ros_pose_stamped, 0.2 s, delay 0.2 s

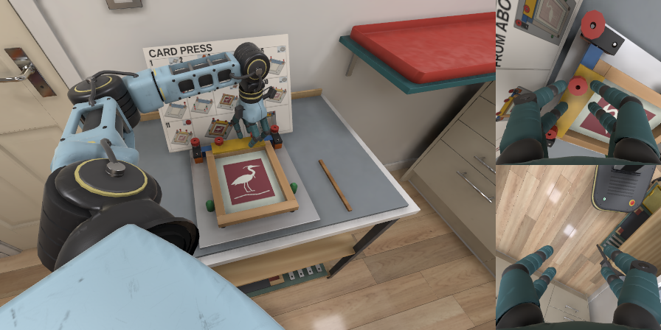R 336 -324 153, 0 0 -100, -13 99 0, 70, tips 19 -43 131, 19 43 131, -19 43 131, -19 -43 131. L 448 407 83, 0 0 -100, -3 -100 0, 32, tips 19 24 131, 19 -24 131, -19 -24 131, -19 23 131. Base. Head 46 50. Camera 105 56 535, 44 47 -77, 72 -69 0
right_pose: {position: {x: 0.3357, y: -0.3241, z: 0.1527}, orientation: {x: 0.064, y: -0.998, z: -0.002, w: 0.002}}
right_gripper: {position: 0.0701}
right_thumb: {thumb_x: 0.0186, thumb_y: -0.0430, thumb_z: 0.1313}
right_index: {index_x: 0.0186, index_y: 0.0433, index_z: 0.1310}
right_middle: {middle_x: -0.0186, middle_y: 0.0433, middle_z: 0.1310}
right_ring: {ring_x: -0.0186, ring_y: -0.0433, ring_z: 0.1310}
left_pose: {position: {x: 0.4484, y: 0.4070, z: 0.0832}, orientation: {x: -1.000, y: 0.016, z: 0.000, w: 0.001}}
left_gripper: {position: 0.0320}
left_thumb: {thumb_x: 0.0190, thumb_y: 0.0239, thumb_z: 0.1306}
left_index: {index_x: 0.0186, index_y: -0.0243, index_z: 0.1314}
left_middle: {middle_x: -0.0186, middle_y: -0.0238, middle_z: 0.1310}
left_ring: {ring_x: -0.0186, ring_y: 0.0230, ring_z: 0.1310}
base: {forward: 0.0000, left: 0.0000, turn_left: 0.000}
head: {pan: 0.811, tilt: 0.872}

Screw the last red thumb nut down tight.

right_pose: {position: {x: 0.3357, y: -0.3240, z: 0.1527}, orientation: {x: 0.064, y: -0.998, z: -0.003, w: 0.002}}
right_gripper: {position: 0.0699}
right_thumb: {thumb_x: 0.0186, thumb_y: -0.0432, thumb_z: 0.1313}
right_index: {index_x: 0.0186, index_y: 0.0429, index_z: 0.1307}
right_middle: {middle_x: -0.0186, middle_y: 0.0429, middle_z: 0.1307}
right_ring: {ring_x: -0.0186, ring_y: -0.0428, ring_z: 0.1307}
left_pose: {position: {x: 0.4582, y: 0.3898, z: 0.0834}, orientation: {x: -0.859, y: -0.512, z: 0.001, w: 0.000}}
left_gripper: {position: 0.0316}
left_thumb: {thumb_x: 0.0190, thumb_y: 0.0238, thumb_z: 0.1306}
left_index: {index_x: 0.0186, index_y: -0.0239, index_z: 0.1313}
left_middle: {middle_x: -0.0186, middle_y: -0.0233, middle_z: 0.1304}
left_ring: {ring_x: -0.0186, ring_y: 0.0235, ring_z: 0.1311}
